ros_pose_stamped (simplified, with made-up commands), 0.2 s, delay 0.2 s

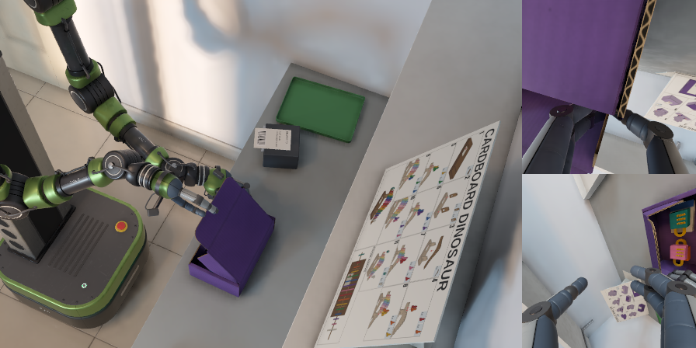R 649 -51 1099, 86 10 -51, -51 27 -81, 59, tips 0 -39 145, 12 38 146, -12 38 147. L 691 111 885, 97 -22 -13, 20 97 -14, 0, tips 0 8 142, 12 -4 141, -12 -7 145. Base. Camera 1024 -695 2471, -18 49 -85, 91 40 4
right_pose: {position: {x: 0.6487, y: -0.0507, z: 1.0988}, orientation: {x: -0.543, y: 0.678, z: -0.264, w: 0.420}}
right_gripper: {position: 0.0594}
right_thumb: {thumb_x: 0.0000, thumb_y: -0.0388, thumb_z: 0.1452}
right_index: {index_x: 0.0115, index_y: 0.0378, index_z: 0.1462}
right_middle: {middle_x: -0.0115, middle_y: 0.0375, middle_z: 0.1468}
left_pose: {position: {x: 0.6913, y: 0.1110, z: 0.8850}, orientation: {x: 0.033, y: 0.750, z: -0.120, w: 0.650}}
left_gripper: {position: 0.0000}
left_thumb: {thumb_x: 0.0000, thumb_y: 0.0085, thumb_z: 0.1423}
left_index: {index_x: 0.0115, index_y: -0.0042, index_z: 0.1412}
left_middle: {middle_x: -0.0115, middle_y: -0.0074, middle_z: 0.1448}
base: {forward: 0.0000, left: 0.0000, turn_left: 0.000}

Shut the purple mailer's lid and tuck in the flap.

right_pose: {position: {x: 0.6781, y: 0.0517, z: 1.0896}, orientation: {x: -0.610, y: 0.616, z: -0.325, w: 0.377}}
right_thumb: {thumb_x: 0.0000, thumb_y: -0.0386, thumb_z: 0.1454}
right_index: {index_x: 0.0115, index_y: 0.0382, index_z: 0.1463}
right_middle: {middle_x: -0.0115, middle_y: 0.0379, middle_z: 0.1468}
left_pose: {position: {x: 0.6917, y: 0.1110, z: 0.8829}, orientation: {x: 0.034, y: 0.752, z: -0.120, w: 0.647}}
left_thumb: {thumb_x: 0.0000, thumb_y: -0.0062, thumb_z: 0.1361}
left_index: {index_x: 0.0115, index_y: 0.0185, index_z: 0.1235}
left_middle: {middle_x: -0.0115, middle_y: 0.0048, middle_z: 0.1387}
base: {forward: 0.0000, left: 0.0001, turn_left: 0.000}
